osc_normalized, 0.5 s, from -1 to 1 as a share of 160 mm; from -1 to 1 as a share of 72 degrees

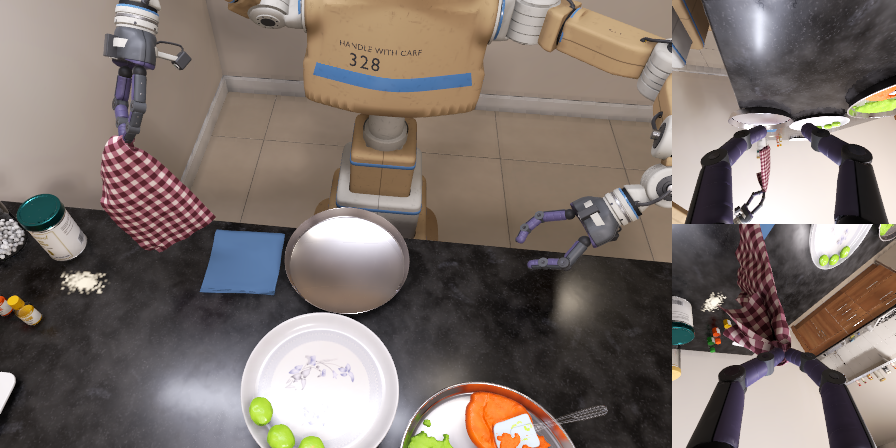R 520 -399 358, 72 -8 -69, 52 72 46, 0, tips 0 -8 146, 0 8 147. L 505 275 124, 20 -74 -64, 97 25 1, 40, tips 0 28 146, 0 -28 146. Camera 1024 -19 867, -58 -7 -81, -11 99 0

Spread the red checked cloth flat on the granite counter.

[0.043, 0.086, 0.391, 0.077, -0.167, -0.084, 1.00, 0.000, 0.000, 0.000, 0.000, 0.000, 0.000, 0.000, 0.000, 0.000, 0.000, 0.000, 0.000, 0.37, 0.000, 0.000, 0.000, 0.000, 0.000, 0.000]
